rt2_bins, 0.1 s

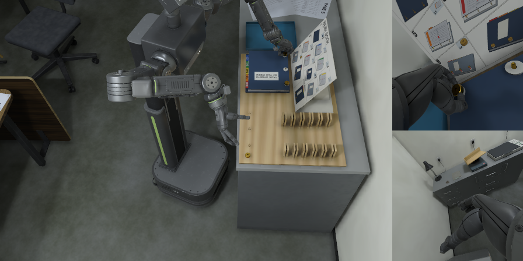R 495 -344 517, 83 20 -53, -4 -91 -41, 81, tips 13 -10 103, 18 89 104, 3 90 105, -11 90 102, -24 88 86. L 409 532 47, -3 1 -100, -80 -59 2, 11, tips 15 -22 91, 15 -55 91, 5 -37 55, -8 -34 50, -18 -33 45. Base. Camera 765 -1049 1624, -31 48 -82, 89 44 -8

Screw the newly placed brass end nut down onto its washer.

0 128 128 128 128 128 128 0 128 128 128 128 128 128 128 128 128 128 128 128 128 128 128 128 128 128 127 127 91 255 128 128 128 128 128 128 128 127 127 128 127 128 128 127 127 128 128 128
